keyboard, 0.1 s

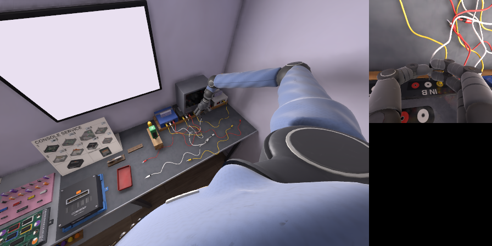R 141 858 759, -19 98 -1, -85 -17 -49, 2, tips 0 -14 159, 15 10 161, -15 12 162. Base. Head -29 52. Camera 927, 0 79 62, 100 0 0

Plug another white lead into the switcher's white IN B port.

> a1 w2 x2
